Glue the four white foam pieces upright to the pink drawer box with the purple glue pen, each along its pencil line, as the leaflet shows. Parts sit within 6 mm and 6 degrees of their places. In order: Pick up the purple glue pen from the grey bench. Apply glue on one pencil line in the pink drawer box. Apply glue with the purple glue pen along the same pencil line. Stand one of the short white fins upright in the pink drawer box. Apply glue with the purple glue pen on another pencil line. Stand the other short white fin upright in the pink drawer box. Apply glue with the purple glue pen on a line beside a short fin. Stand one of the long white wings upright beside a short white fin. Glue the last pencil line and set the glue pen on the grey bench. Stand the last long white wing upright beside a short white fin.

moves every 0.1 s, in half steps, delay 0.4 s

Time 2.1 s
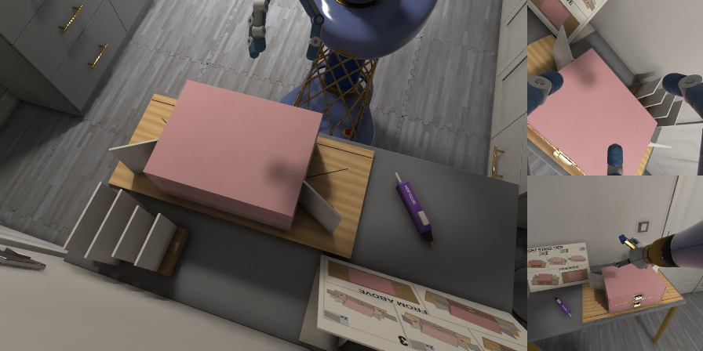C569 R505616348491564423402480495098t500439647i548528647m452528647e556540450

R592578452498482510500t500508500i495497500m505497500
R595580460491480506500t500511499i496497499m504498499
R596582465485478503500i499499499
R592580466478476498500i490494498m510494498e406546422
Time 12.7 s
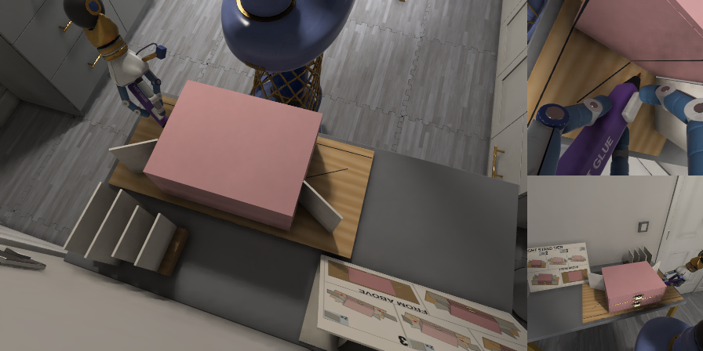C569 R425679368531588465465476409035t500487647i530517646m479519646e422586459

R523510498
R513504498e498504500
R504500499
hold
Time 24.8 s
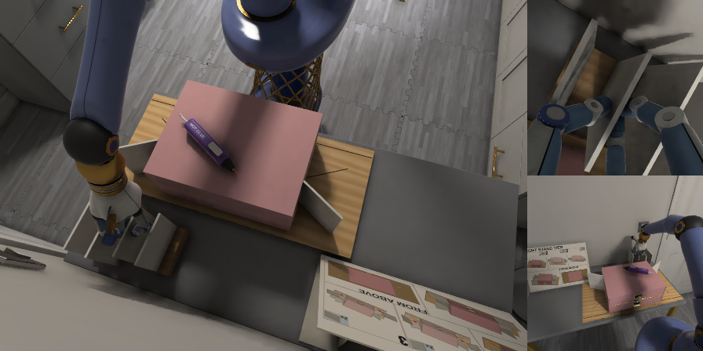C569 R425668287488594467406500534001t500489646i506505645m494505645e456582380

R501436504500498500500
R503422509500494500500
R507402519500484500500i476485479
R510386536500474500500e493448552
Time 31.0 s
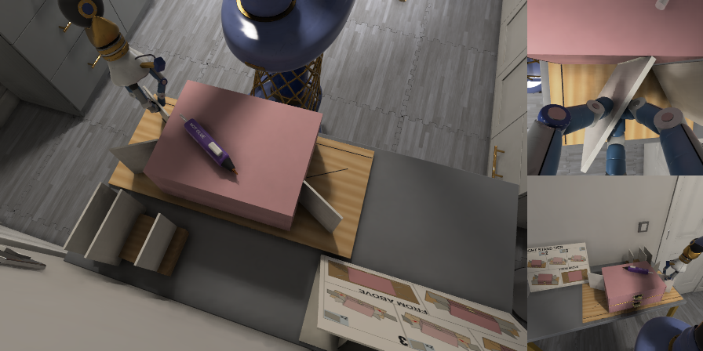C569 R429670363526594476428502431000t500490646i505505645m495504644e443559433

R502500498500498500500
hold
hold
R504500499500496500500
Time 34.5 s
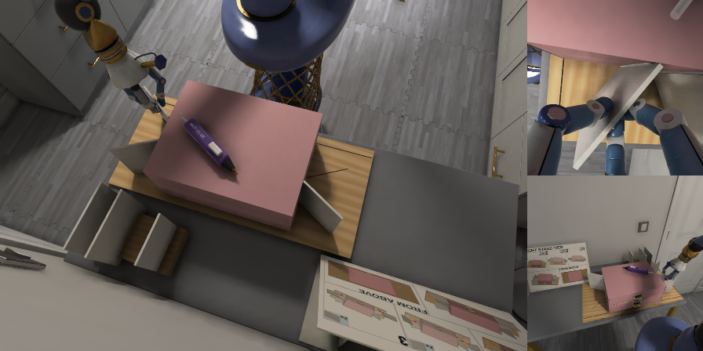C569 R429670362528594479438501422000t500490646i504506645m494504645e441561432

R505500497500498500500
hold
hold
R504500499
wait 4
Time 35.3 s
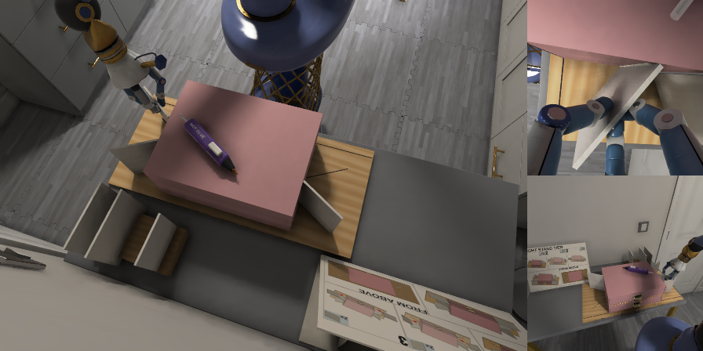C569 R429670362528594479438501421000t500490646i504506645m494504645e441561432

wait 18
R502500498500510498500
R500500500500520498500
R500500502500522500500
R498500502500522500500
R496500501500520500500
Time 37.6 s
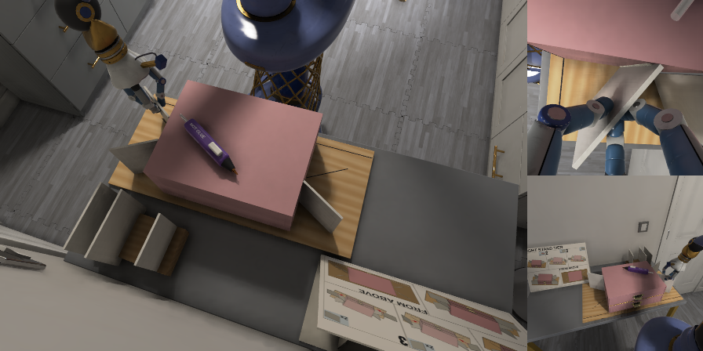C569 R429670362528594478436501423000t500490646i504506645m494504645e441560432

R498500502500514500500
R498500502500508500500
hold
R500498500
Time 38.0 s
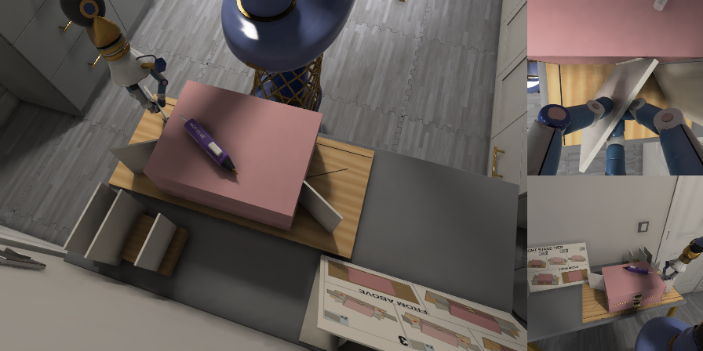C569 R429670362524594474424501435000t500490646i505505645m494504644e444558433

hold
hold
hold
R489480504
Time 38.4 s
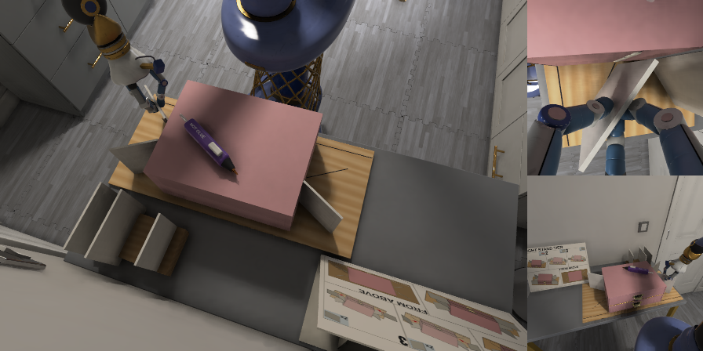C569 R429670362523594473422501437000t500490646i505505645m494504644e444558433

R477456506
R471424503500508500500
R472398497500514500500e545468520
R480378488500520502500e556464514
R484372479500526500500
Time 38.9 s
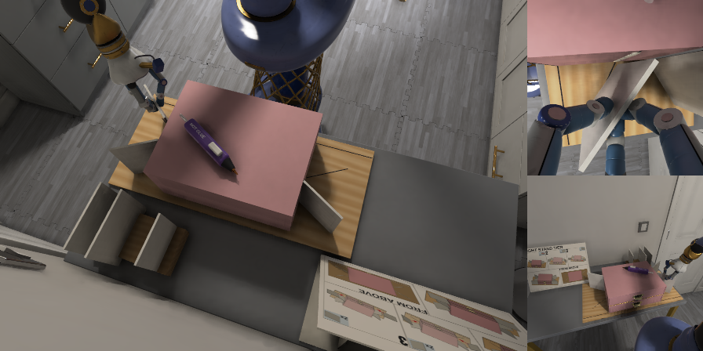C569 R426665363523594473422501437000t500490646i505505645m495504644e446557434

R489382457500528500500
R493400436500528500500
R501432407498530500500
R507462381498532502500
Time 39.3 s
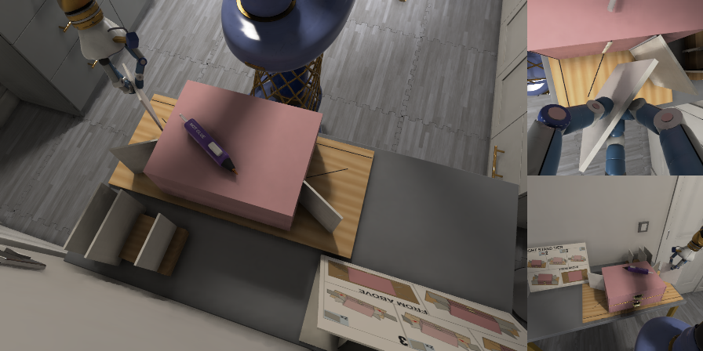C569 R422644362519594471415500447000t500490646i505505645m495504644e458549437

R512482366498532502500
R515492360498530502500
R515502360498530502500
R515512362497532504500e486550400
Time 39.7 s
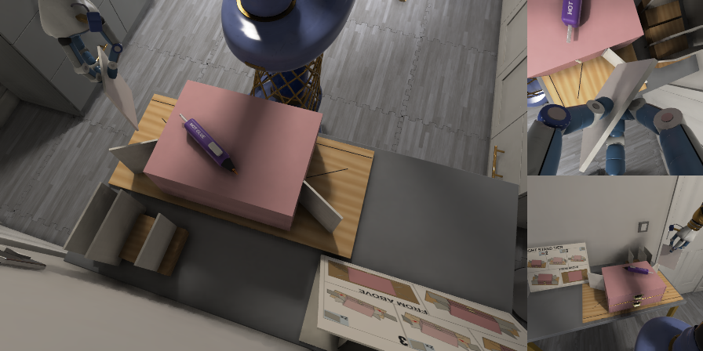C569 R421625346512594467406500466000t500490646i505505645m495504644e459549428

R514532366497534504500
R512558376497534504500
R508586398497532504500
R504604421497530504500
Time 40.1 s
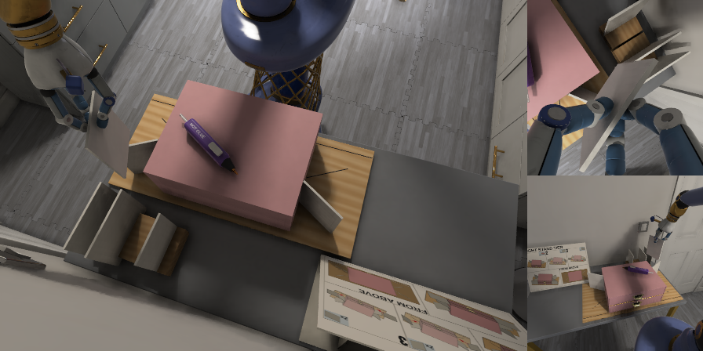C569 R423624316504594466401500488000t500490646i505505645m495504644e455559408

R499602447497524504500
R498592467497516504500
R499570486498508502500
R499550496
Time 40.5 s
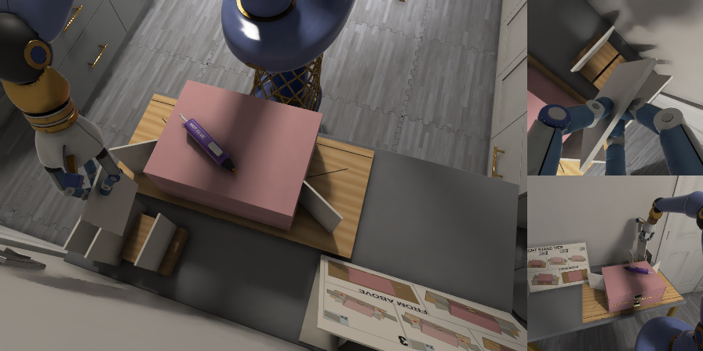C569 R425641291494594466401499515000t500490646i505505645m495504644e456573388

R500528500
hold
hold
hold
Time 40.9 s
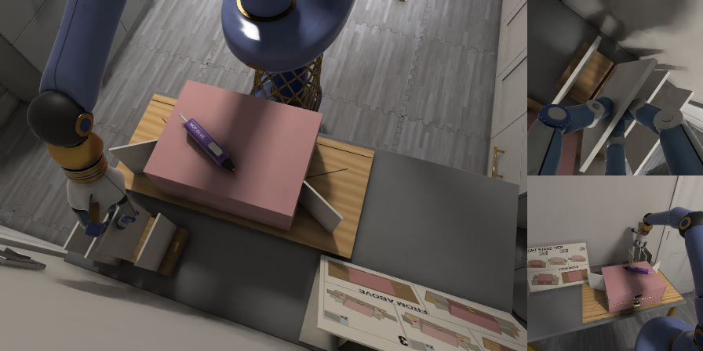C569 R424656287491594466403498522000t500490646i505505645m495504644e456580383

R503504505496502501500
R504508509491504503500
R504510511491502503500
R504510511492502501500
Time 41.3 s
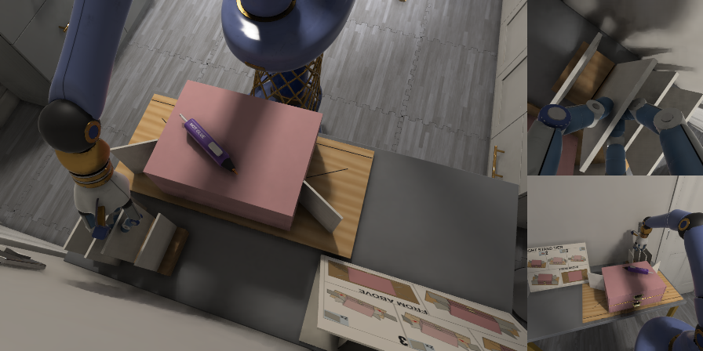C569 R424658286490594466403498522000t500490646i505505645m495504644e456580383

R503506507
hold
hold
hold
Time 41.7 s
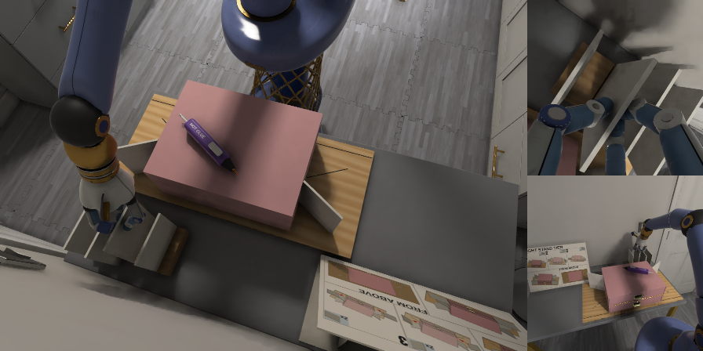C569 R425660288488591461403498524000t500490646i505505645m495504644e456575386

R500502500
R500506500
R500510500
R500510500
R500510498
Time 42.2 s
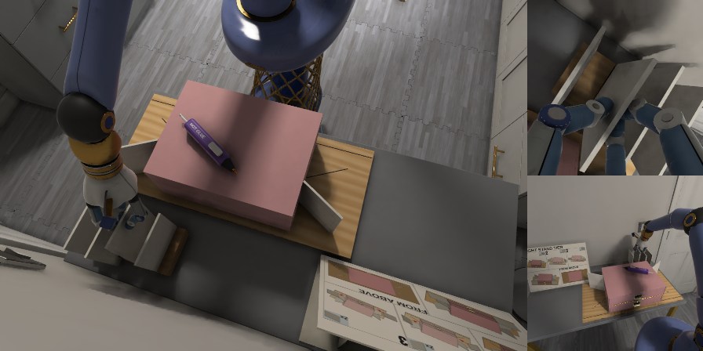C569 R425660288488591460403499525000t500490646i505505645m495504644e456575386

R500510498502500500500
R499510496504500499500e493514495
R497508495504500499500
R497508495504500499500
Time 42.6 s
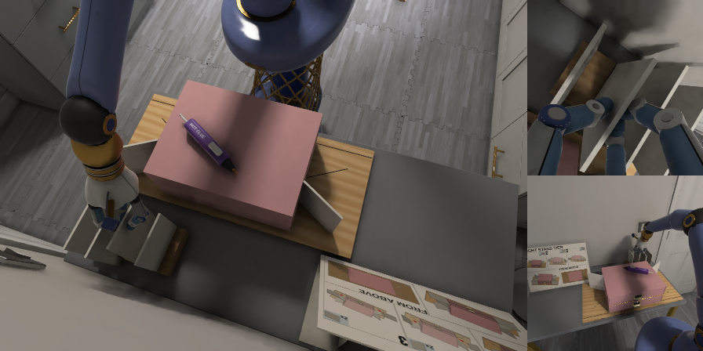C569 R425662288488591460403499525000t500490646i505505645m495504644e456576385

R499506494504500499500
R499506494505500497500
R499508496504500499500
R498510498
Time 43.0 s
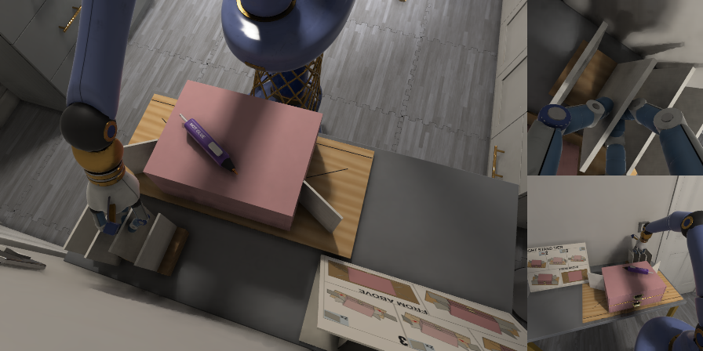C569 R425664288489592462403498525000t500490646i505505645m495504644e455579384

R498510498
R498510500
R500508500
hold
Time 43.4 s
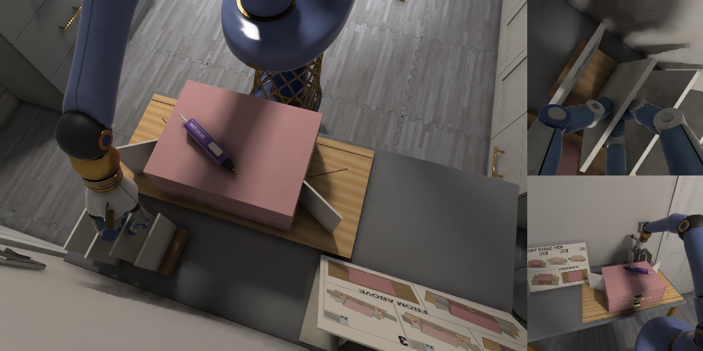C569 R425666286490593466403499525000t500490646i505505645m495504644e455582381

R500502500
R500500500500500498500
hold
hold
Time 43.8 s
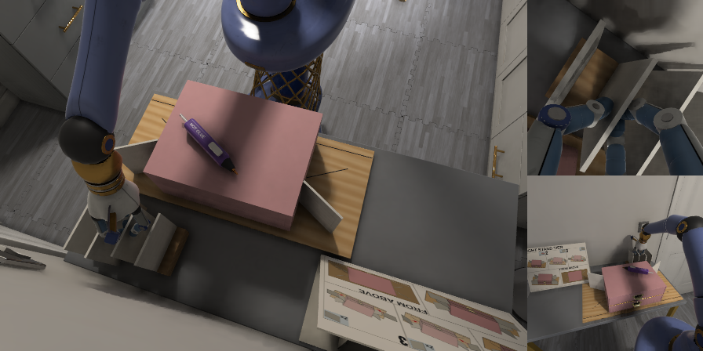C569 R425668286490593466403499525000t500490646i505505645m495504644e455583381

Rt500512493i486491490m514491490
Rt500501499i498499499m502499499
Rt500499500i501500500m499500500
Rt500499500i501501500m499501500
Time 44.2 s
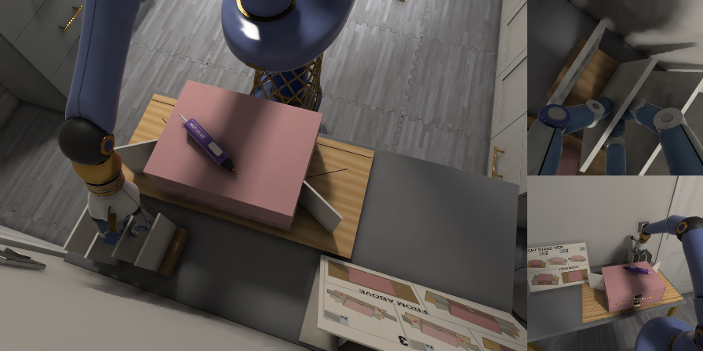C569 R425668286491593466403499525000t500490646i505505645m495504644e454583381

Rt500499499i501501499m499501499
Rt500498499i502501499m498501499
Rt500493500i508504501m492504501
Rt500492501i509503502m492504502
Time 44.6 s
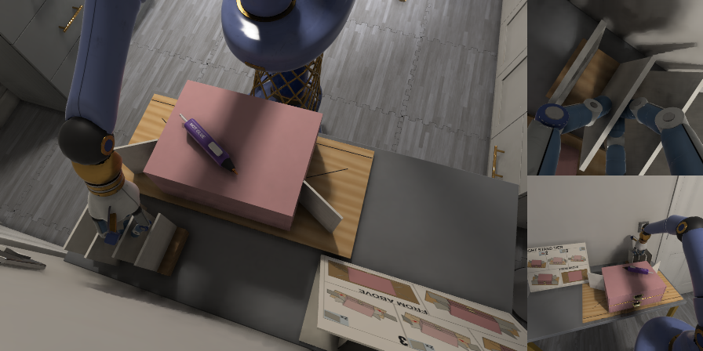C569 R425668286491593466403500525005t500487646i507506645m493505645e454583381

Rt500496501m493503502
Ri505501501m496502501
hold
Rm498501500
hold
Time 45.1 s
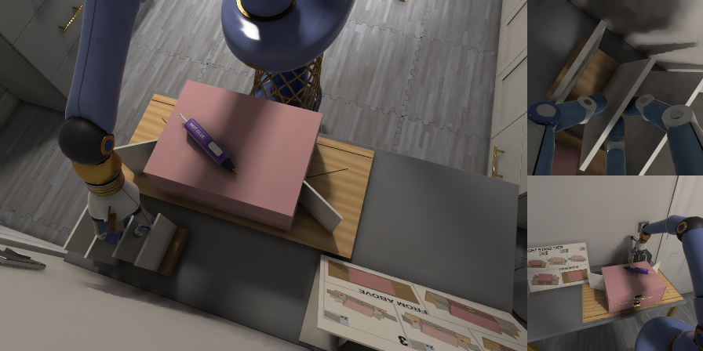C569 R425668286491593466403500525020t500480646i514509646m486509646e454583381

hold
hold
hold
hold
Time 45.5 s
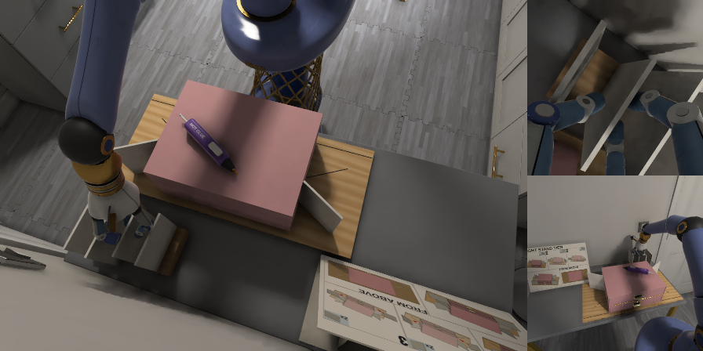C569 R425668286491593466403500525024t500480647i517510647m483510646e454583381

hold
hold
hold
R500478500t500494500i505503500m495502500
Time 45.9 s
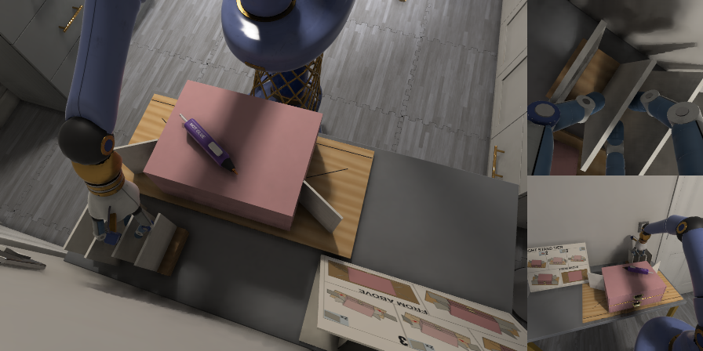C569 R425668286491593466403500525025t500480647i518510647m482511646e454583381

R500456502t500489500i510505500m491505500
R501440504500498500500t500486500i512507500m488507500
R505436507500494498500
R516448523499478492500
R527462543499460486500t500499500
R538472560497444481500
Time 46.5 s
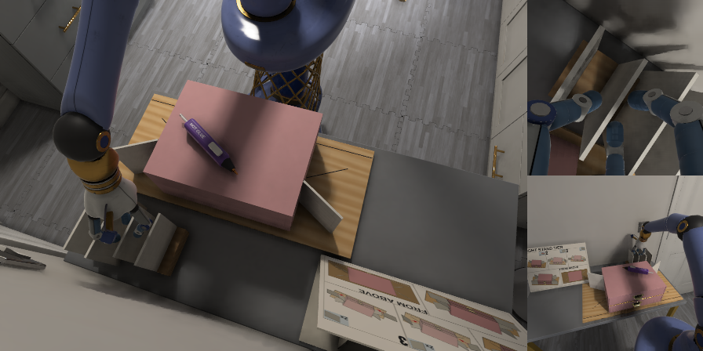C569 R425660287491593465403499524043t500470647i526515647m475515646e455580383

R547478565498434479500e446490561
R550482570495432483500e448494562
R552484572488432488500
R555486575475434493500
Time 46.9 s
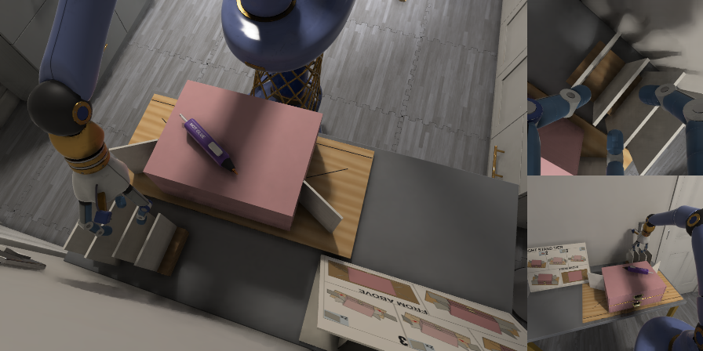C569 R430652293504593464400506504054t500465647i530518647m470518646e450574392

R557488577464440497500
R555490577453450500500
R552492572445458500500e445512626
R547496567442462497500e430546630
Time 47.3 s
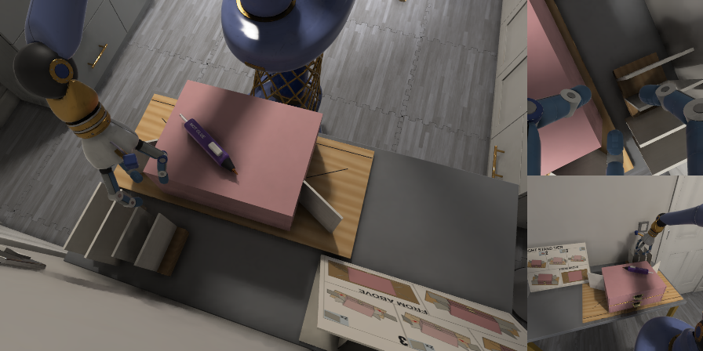C569 R441648308530589466412512455054t500465647i530518647m469518646e441570408

R544498561442466496500e425578621
R537502552446470496500
R531506540456474498500
R523510529468480498500
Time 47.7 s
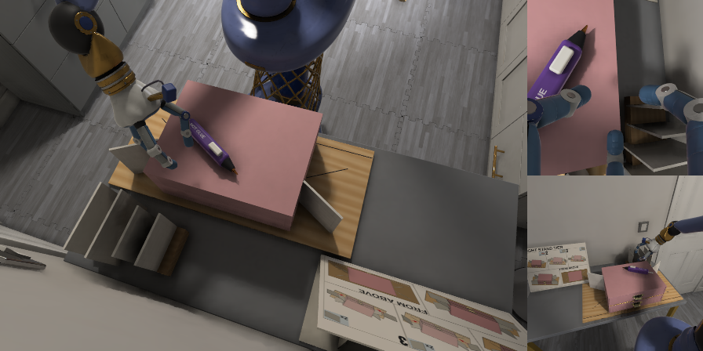C569 R453646323543574449433488427054t500465647i530518647m469518646e431571434

R515510519480486498500
R506506509490492498500
R504502503496496499500
hold
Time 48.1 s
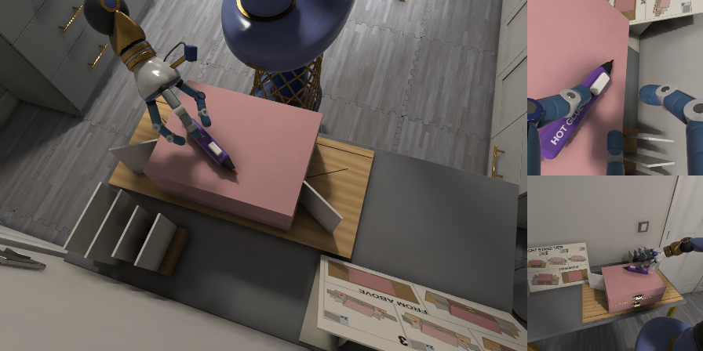C569 R461646333555553436448461424054t500465647i530518647m469518646e419589451

hold
R507514493
R515528484
R518536481500498500500
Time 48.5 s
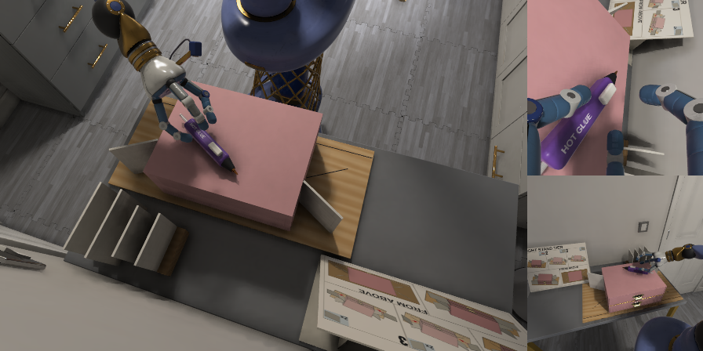C569 R462647335559548435452456424054t500465647i530518647m469518646e417593453

R515536482
R513532486
R510526492
R505514497
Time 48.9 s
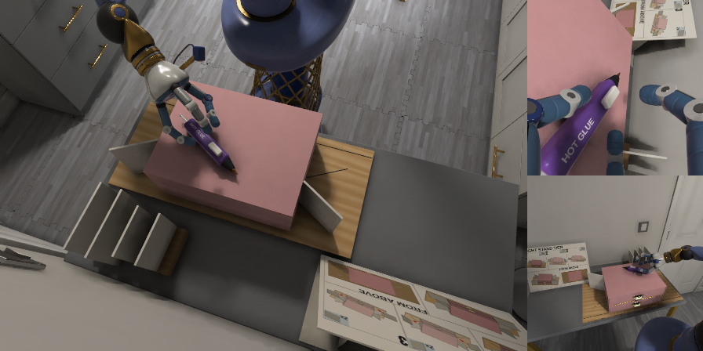C569 R465651333559548435452456424054t500465647i530518647m469518646e416596449

hold
R500500500
hold
Rt500511500m508495501
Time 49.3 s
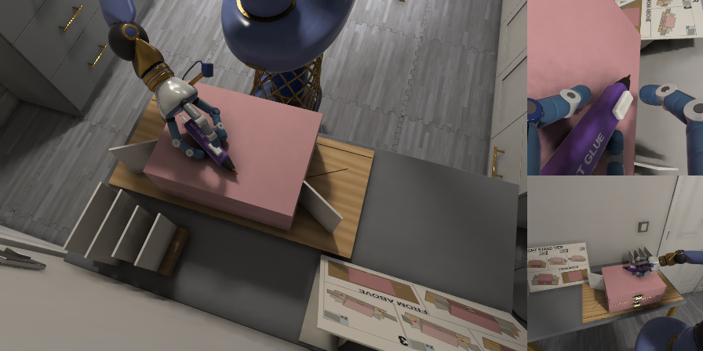C569 R467658330559548436453456424054t500465647i530518647m469518646e415599445

Rt500509502m506496502
Rt500515498m513492495
Rt500517496m514492495
Rt500518494m514492494
Rt500516496m513492494
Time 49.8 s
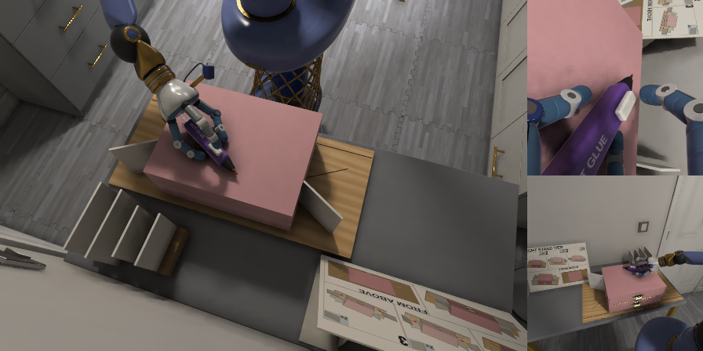C569 R467658330559548436453456424048t500471647i530518647m473516647e415599445

Rt500516495m512489493
Rt500516495
Rt500517493
hold
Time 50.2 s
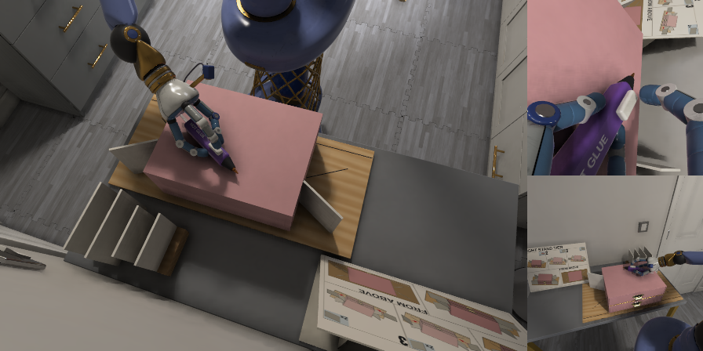C569 R467658330559548436453456424036t500483646i530518647m480516646e415599445

Rt500514493m513485493
hold
hold
R500478500
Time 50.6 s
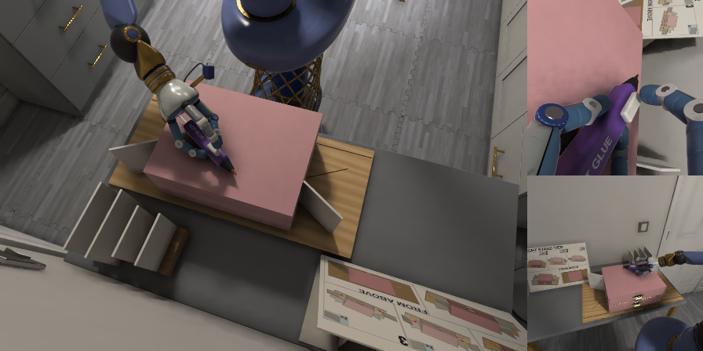C569 R467658330559548436453456424035t500487647i530518647m479519646e415599445

R498458502
R483454513504500503500
R463462524507500505500
R436478541509500508500
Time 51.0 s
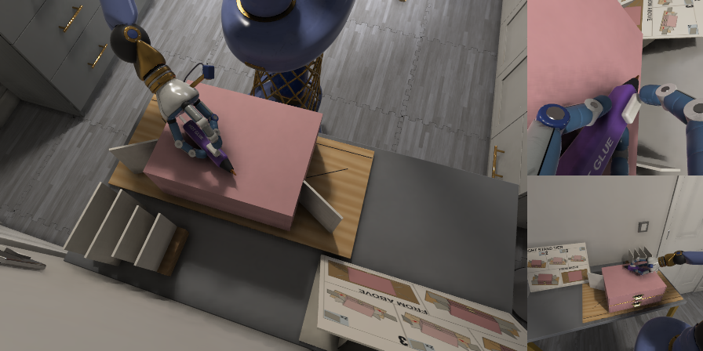C569 R467656330559548436453456424035t500487647i530518647m479519646e415598445

R415492556512500510500
R401496565516500513500
R396496569518500515500
R394498568518500515500
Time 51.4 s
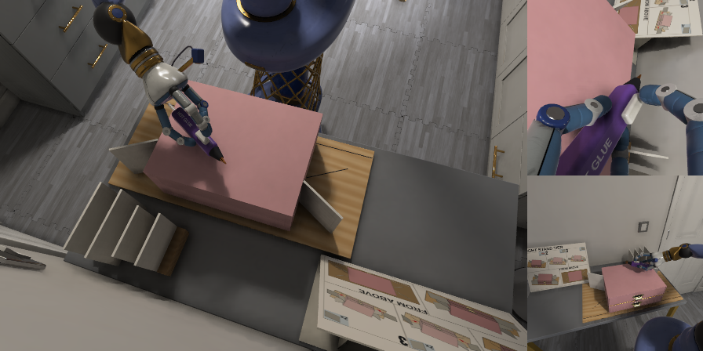C569 R459649335557553438454458422035t500487647i530518647m479519646e419590451

R396502569518500515500e516482525
R407508562518500515500e511488518
R423518557517500517500
R449542548517500517500
